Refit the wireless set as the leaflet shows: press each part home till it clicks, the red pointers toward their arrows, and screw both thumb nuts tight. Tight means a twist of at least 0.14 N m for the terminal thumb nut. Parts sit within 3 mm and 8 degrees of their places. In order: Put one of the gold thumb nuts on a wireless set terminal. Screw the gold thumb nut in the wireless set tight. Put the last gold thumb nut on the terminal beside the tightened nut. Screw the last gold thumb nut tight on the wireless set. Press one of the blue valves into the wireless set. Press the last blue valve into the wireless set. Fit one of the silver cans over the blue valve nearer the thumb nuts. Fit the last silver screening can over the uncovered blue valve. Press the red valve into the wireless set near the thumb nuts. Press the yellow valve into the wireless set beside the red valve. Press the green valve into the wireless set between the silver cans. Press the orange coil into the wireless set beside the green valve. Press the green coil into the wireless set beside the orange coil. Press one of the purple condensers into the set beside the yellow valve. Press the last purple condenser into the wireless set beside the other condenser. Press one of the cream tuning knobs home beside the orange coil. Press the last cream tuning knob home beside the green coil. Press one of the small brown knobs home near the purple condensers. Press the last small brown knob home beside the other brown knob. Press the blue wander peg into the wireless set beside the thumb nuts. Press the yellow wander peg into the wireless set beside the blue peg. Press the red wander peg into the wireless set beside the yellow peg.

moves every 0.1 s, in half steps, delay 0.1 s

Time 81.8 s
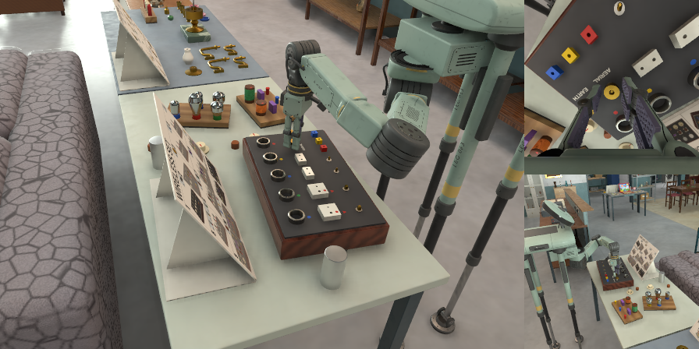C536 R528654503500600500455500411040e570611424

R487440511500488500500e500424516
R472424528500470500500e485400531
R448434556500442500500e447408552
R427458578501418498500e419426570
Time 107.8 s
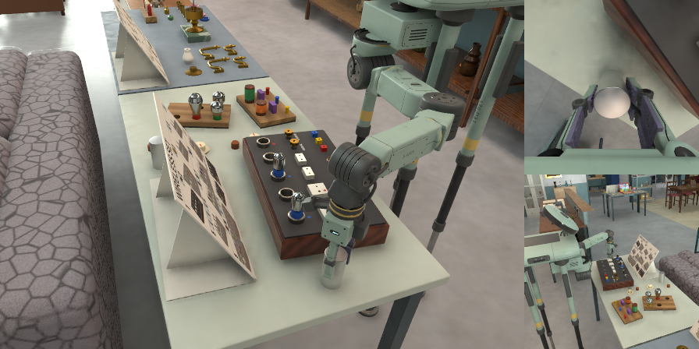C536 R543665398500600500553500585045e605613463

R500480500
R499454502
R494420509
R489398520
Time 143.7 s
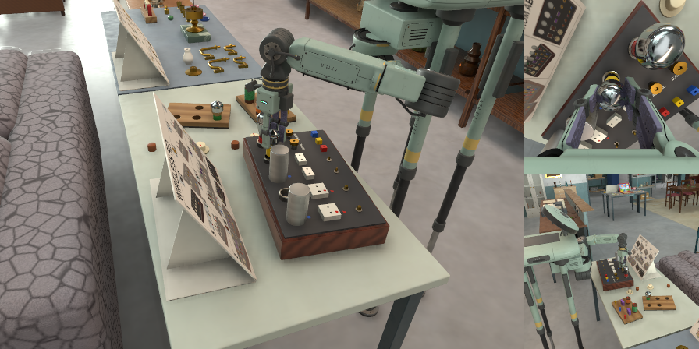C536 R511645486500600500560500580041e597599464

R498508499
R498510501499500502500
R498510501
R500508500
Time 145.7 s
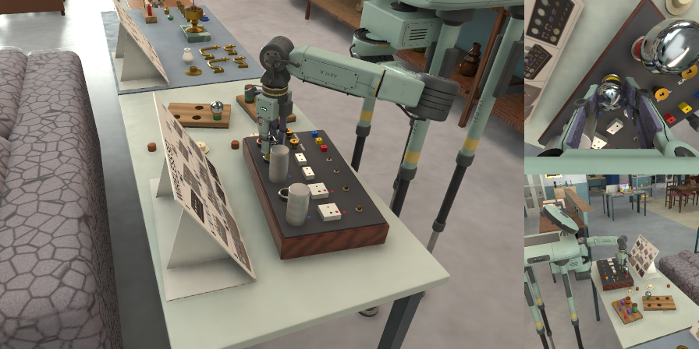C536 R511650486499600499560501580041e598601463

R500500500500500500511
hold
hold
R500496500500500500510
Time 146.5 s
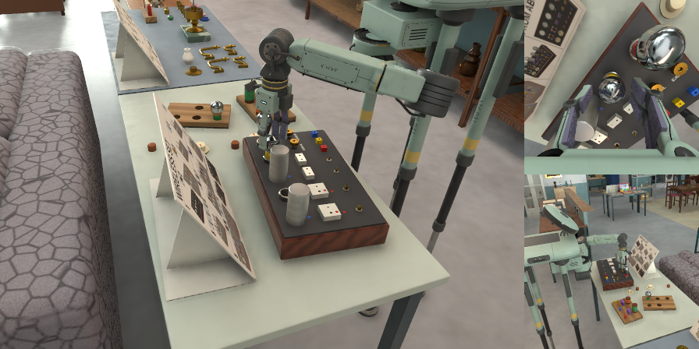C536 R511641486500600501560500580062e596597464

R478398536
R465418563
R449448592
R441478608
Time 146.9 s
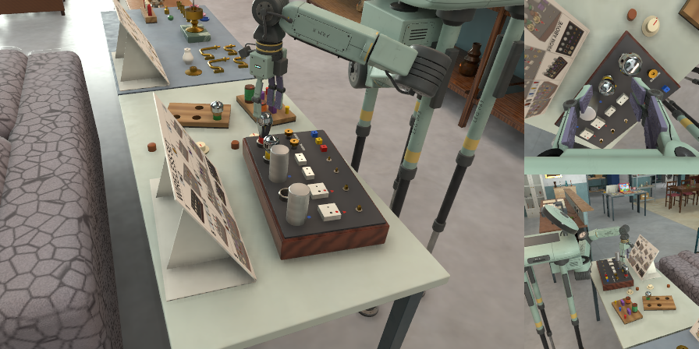C536 R505624496500600500560500580062e590588467

R440504612
R437518616e392500517
R436534618e383516519
R437550616
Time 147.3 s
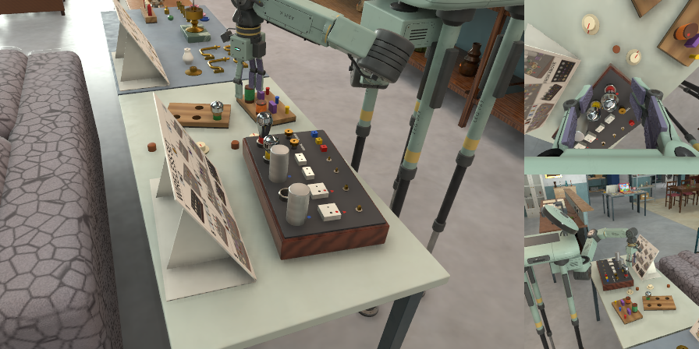C536 R491626522501600500560500580062e563583472

R439562616e382532531
R439570616e381542537
R436576618e384540548
R440574612e397526560
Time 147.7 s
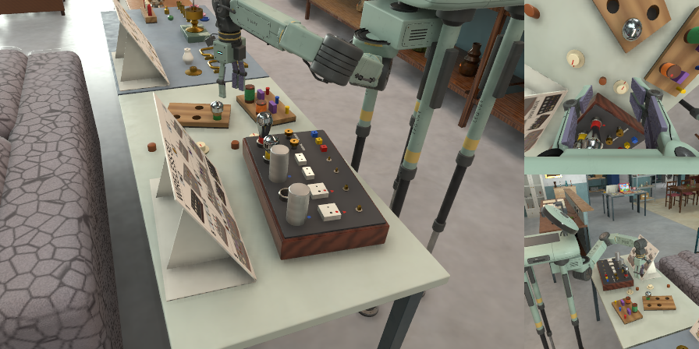C536 R479638543501600500560500580062e544588478

R446568602
R456556580
R473542549
R488528524
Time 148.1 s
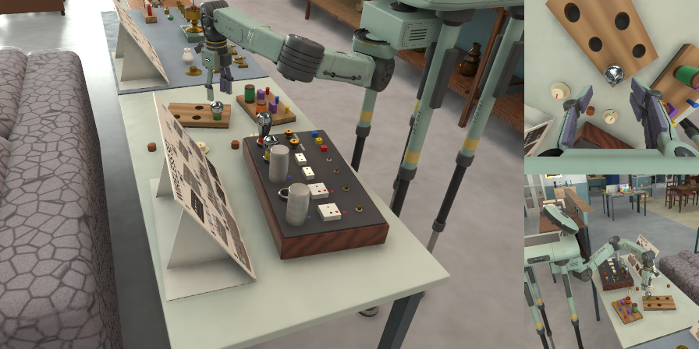C536 R469651563501600500560500580062e525592491

R494514507
hold
hold
hold
R500510500
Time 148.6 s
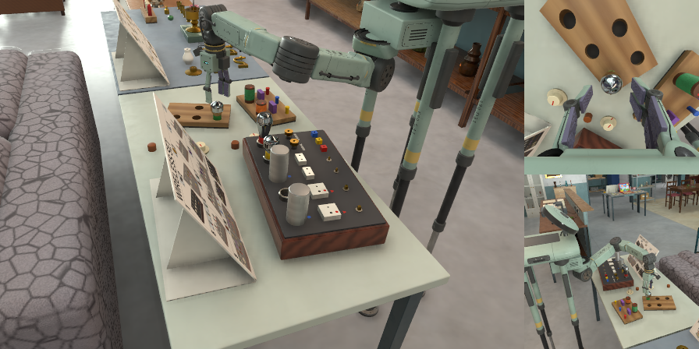C536 R468653564500600500560500580062e523594493

R500522500
R500542500
R500554500
R501550498
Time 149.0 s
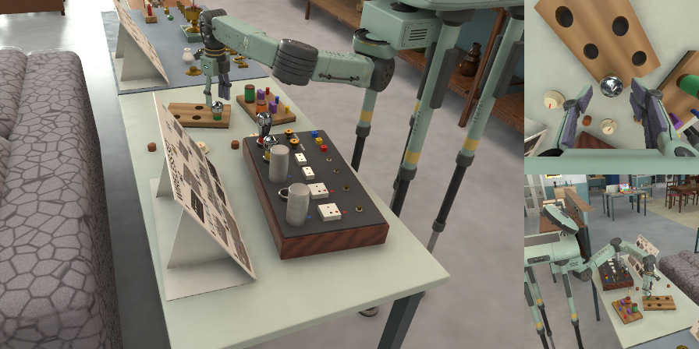C536 R468659564500600500560500580062e522597492

R500536500500500500469
R500518500
hold
hold
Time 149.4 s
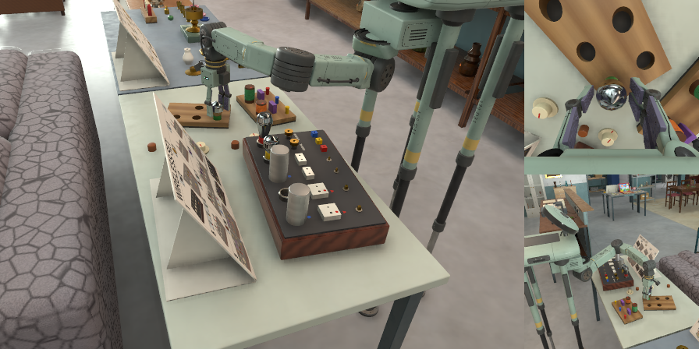C536 R468666564501600500560500580051e521599492

hold
hold
hold
hold
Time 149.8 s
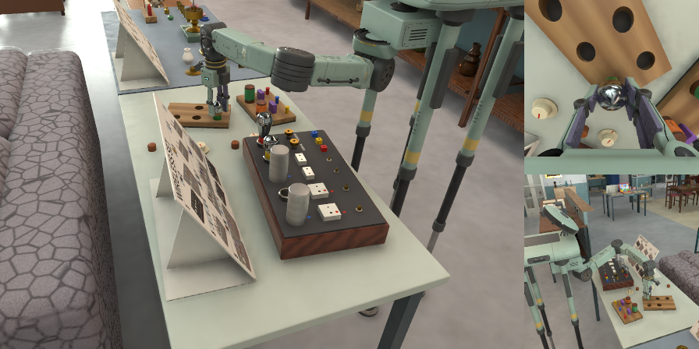C536 R468666564501600500560500580041e521599492

hold
hold
R500490500
R500476500
R501456498
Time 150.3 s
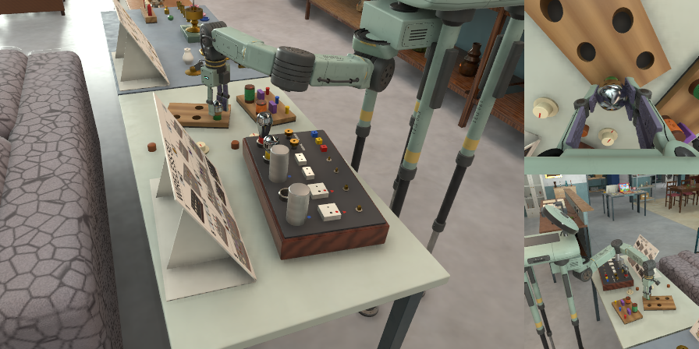C536 R468664564500600500560500580041e522598492

R501438496
R506428483
R515422465
R530420433
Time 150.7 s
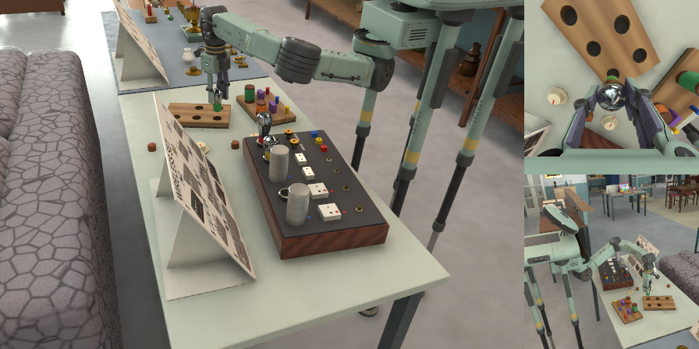C536 R469649561500600500560500580041e526592490

R541422407
R547424390
R551422383
R554426382
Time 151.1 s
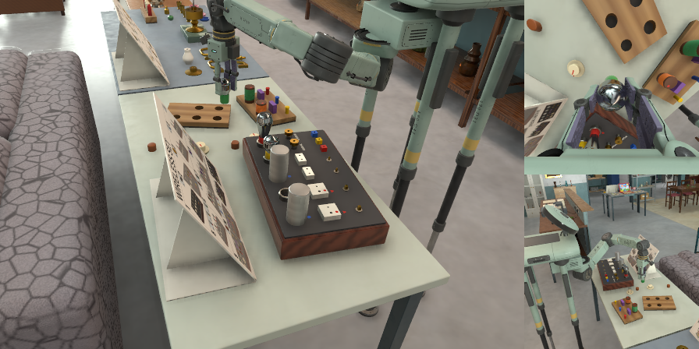C536 R479633539500600501560500580041e544587479

R552434379
R552454381
R552470379
R552486379
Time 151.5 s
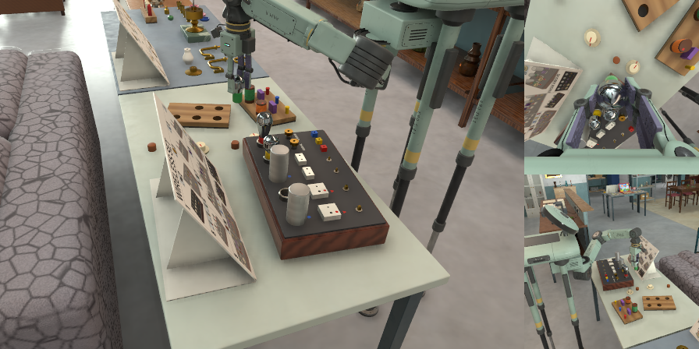C536 R490622515500600501560500580041e564587470

R552496381e589514476
R552502381e595502486
R555502378e590508488
R552500381e583496499
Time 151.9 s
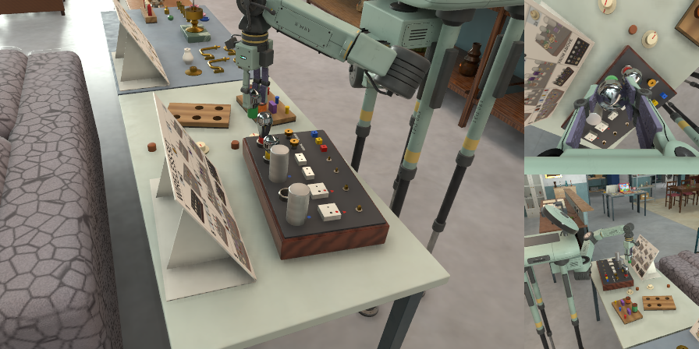C536 R500621493500600501560499580041e579589467

R549502383e575492505
R552500381e565502503
R553502384e552518497
R550514387e550504505
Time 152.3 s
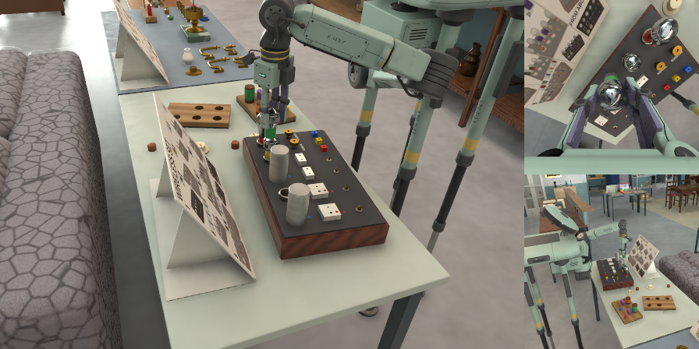C536 R511621468500600501560499580041e594589467

R546528394e545496510
R535550420
R521570450
R509584475
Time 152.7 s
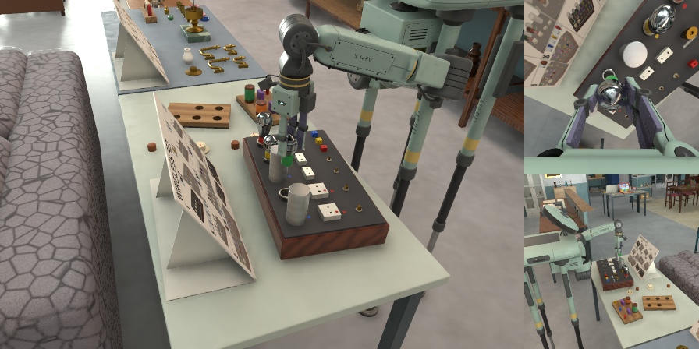C536 R520631448501600501560499580041e604594467

R502580492
R500560500
R500536500
R500516500
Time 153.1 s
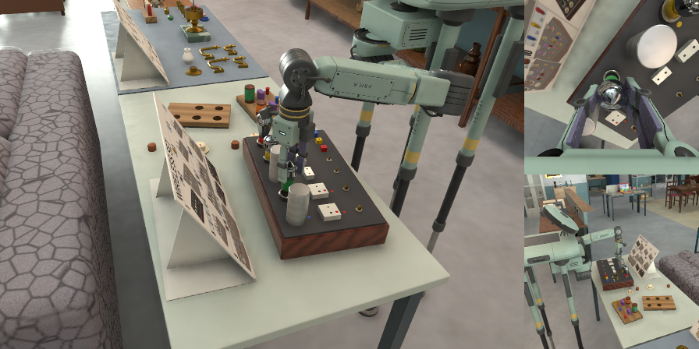C536 R520644447501600500560499580041e606600465

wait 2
R500500500
hold
R499504502
R499506504
R499508502
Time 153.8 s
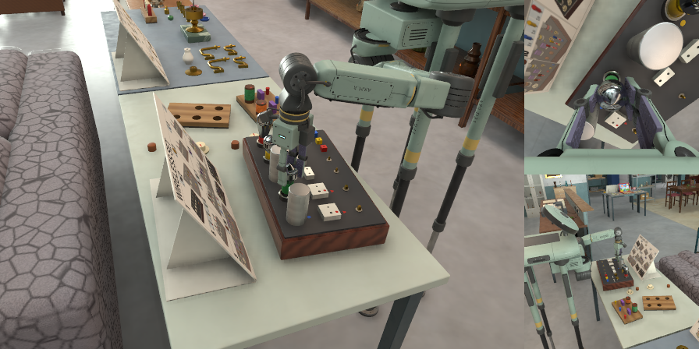C536 R520645447501600500560499580041e607601465

R500510500
R500510500
R500510500
R500510500
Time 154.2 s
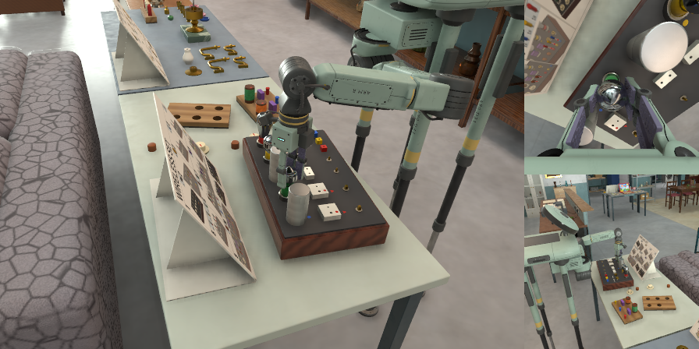C536 R520647447501600500560499580041e607602465

R500512500
R500510500499500502500
R500510500
R500510500
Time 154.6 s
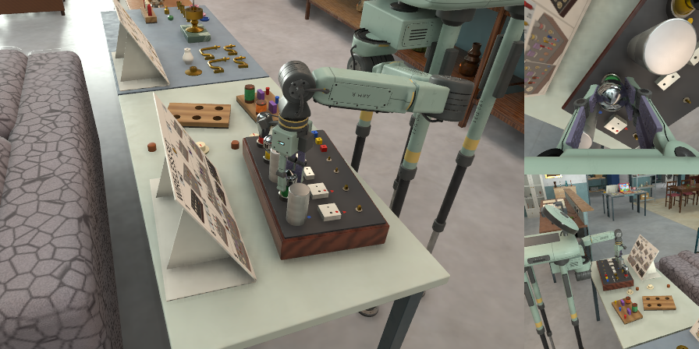C536 R520649447500600500560500580041e607603465

R500510500
R499506502
R499500502500500500500
hold
R499498502
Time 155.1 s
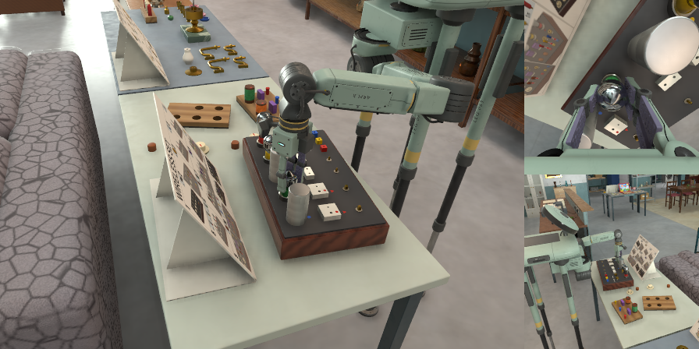C536 R520650447500600501560499580041e607603465

hold
hold
R500498500500500500515
R499498502500500500511
hold
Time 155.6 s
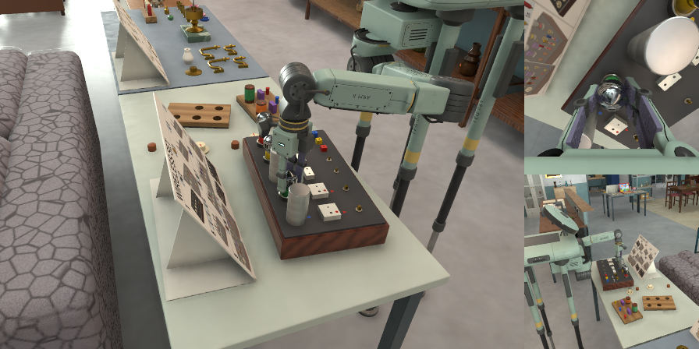C536 R520650447500600501560499580042e607603465

R500500500
R501494498
R501476498
R499450502
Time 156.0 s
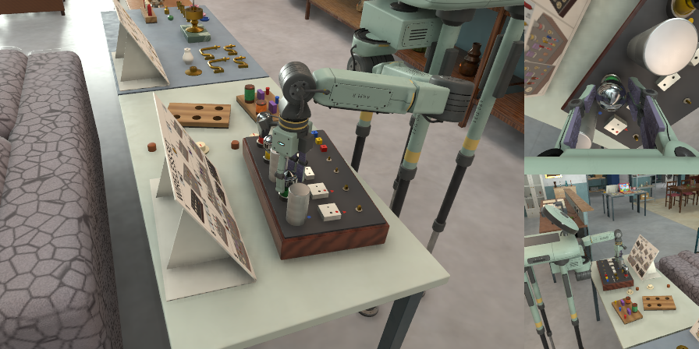C536 R520649447500600501560499580052e607602465

R500420506
R499408520499496502505
R493424550500488500500
R491456582500482500500
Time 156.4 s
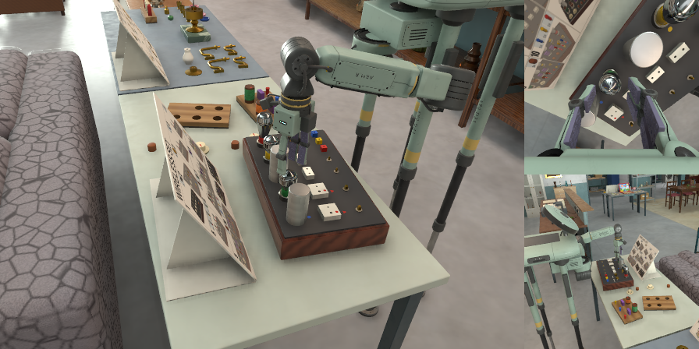C536 R520635449500600500559500580052e606595467

R487482612500476500500
R485496626500472500505
R485500635501470498505
R485502637502470499505e469490498
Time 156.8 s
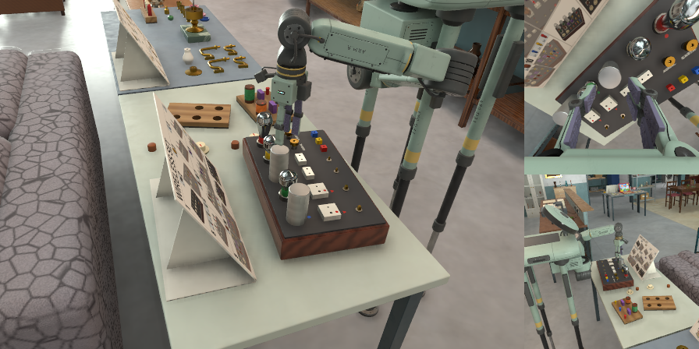C536 R517629474500600499543501590054e605586470

R485502635502472501500e462492496
R483502634502472501497e448496493
R485500637502472501500e438484498
R484502639504470501500e422490498
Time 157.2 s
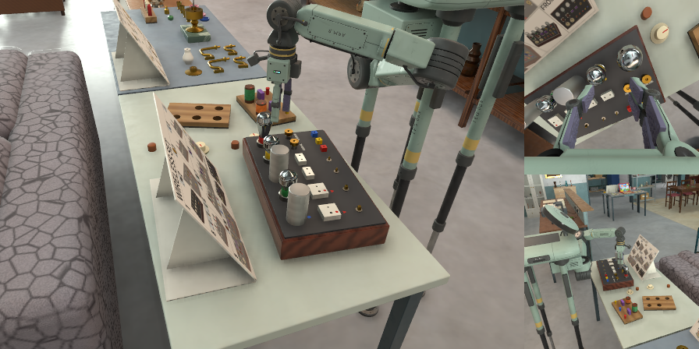C536 R514629498500600498526501597057e598584469

R485502635504470501500e405500498
R484508639504470499500e386508501
R483522634502472499500e378510509
R483538634502472501500e367518519
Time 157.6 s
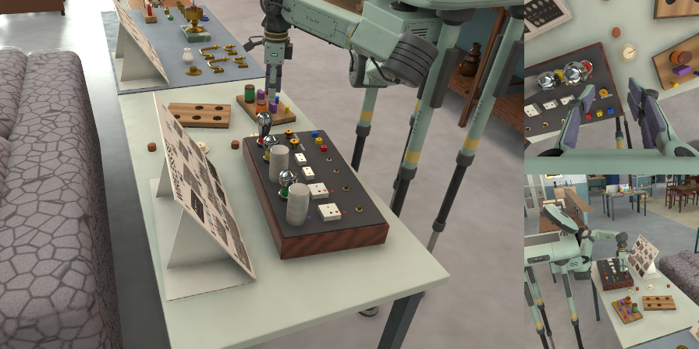C536 R511629527500600499505501600054e579583469

R485554637502470501500e356528528
R484566639502470501500e348534543
R484570630502472501500e361530557
R487572621504476501500e372540564
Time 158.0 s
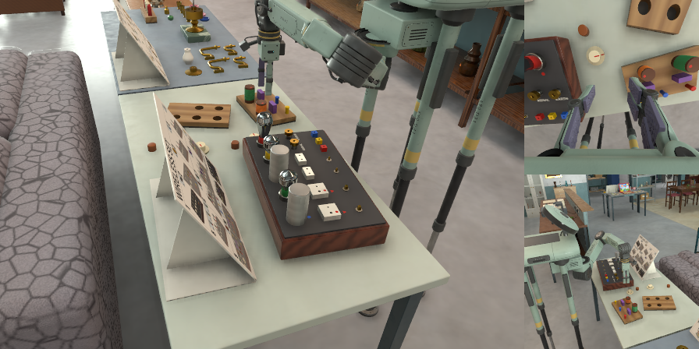C536 R507641558500600499481501598054e542588479

R489564588504482501500e408536552
R494554556502488501500
R495538526
R498522508
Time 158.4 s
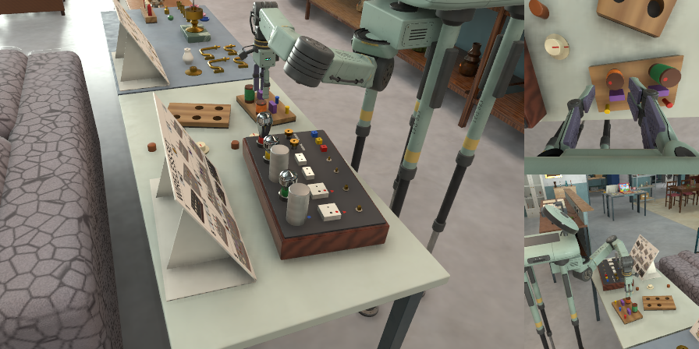C536 R506654574500600499469501595054e528593488

R500510500
hold
hold
R498508499
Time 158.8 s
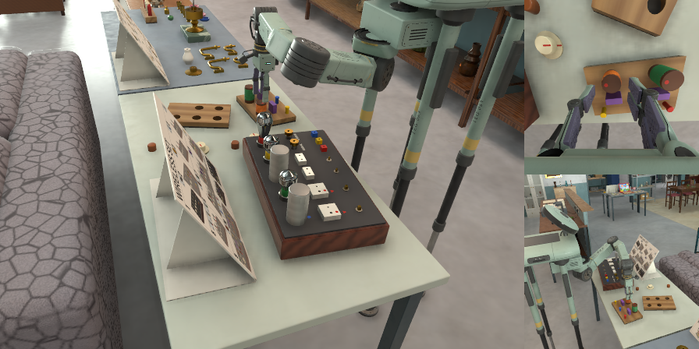C536 R506656575500600500469500595054e528593488

R498518499
R498538499
R499554498
R499552498
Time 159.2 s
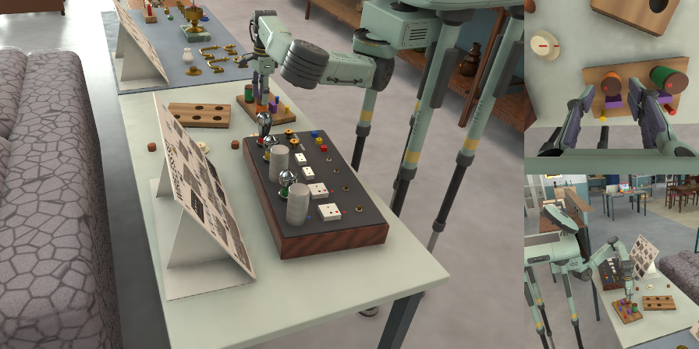C536 R505661575500600500469500595054e527596487

R498536499502500501469
R500516500
R500506500
hold
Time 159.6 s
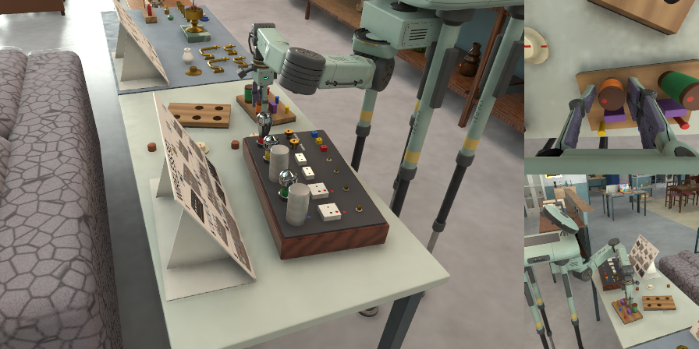C536 R505668574500600500469500595044e527598487

hold
hold
hold
hold
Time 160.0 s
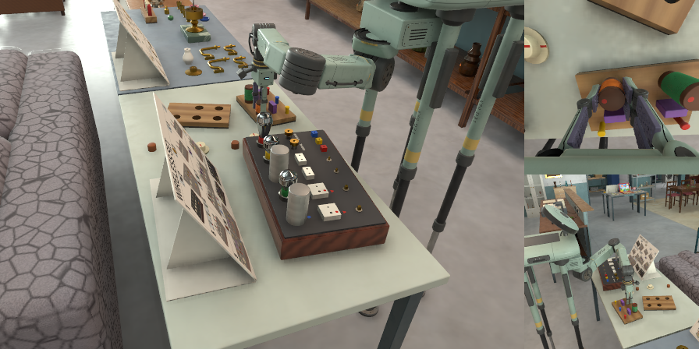C536 R505668574500600500469500595034e526598487

hold
hold
R500484500
R501464498
R502436494
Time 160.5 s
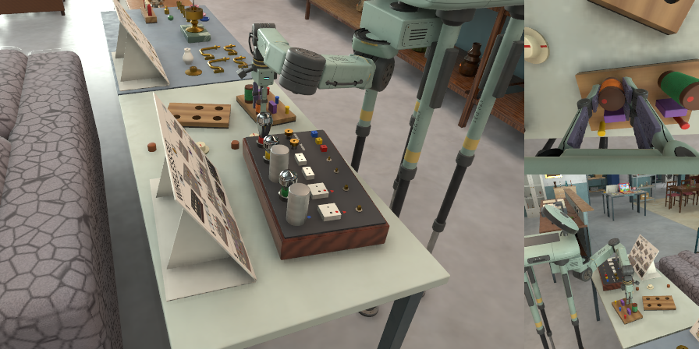C536 R505667574500600500469500595034e527598487

R504416486e523472492
R511404459e546476473
R521408427498504499500e573486451
R529426396498506499500e596506432
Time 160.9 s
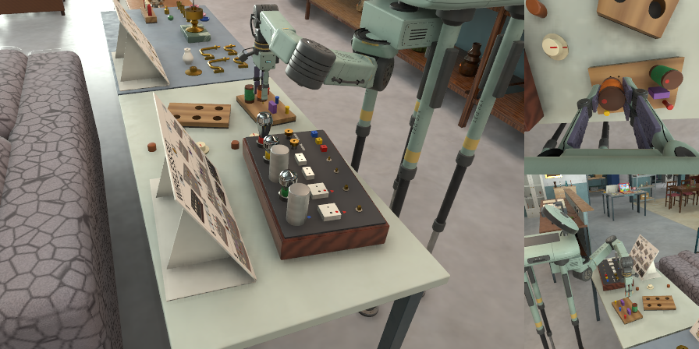C536 R506648569499600501470499595034e537592481

R534452379499506498500
R536478369499506498500e628532430
R537494365499506498500e652516443
R538502369498506499500e661498464
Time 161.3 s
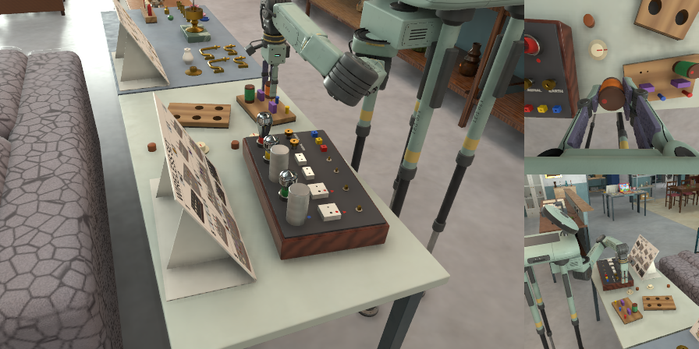C536 R514639543499600501474499597034e564597466

R538502371498506499500e660494480
R536500369498506499500e649504492
R536500369498506499500e639500507
R537502365498506499500e630498517
